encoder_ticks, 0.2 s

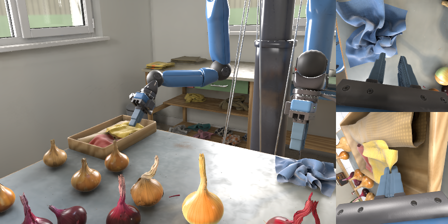R joints 33 -13 108 31 -58 -133, 473 -351 46, 73 5 -69, -68 -3 -73, 3. L joints 9 -2 119 2 -101 -98, 461 265 102, 28 0 -96, 96 0 28, 29. Torso joints 656. Base. Camera 1262 435 452, -75 -58 -31, -60 80 -3
2418,1898,3278,2396,1383,532,3,2147,2024,3404,2075,896,937,29,656,0,0,2048

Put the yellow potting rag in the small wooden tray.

2426,1888,3283,2398,1380,523,3,2147,2024,3404,2075,896,937,29,656,0,0,2048
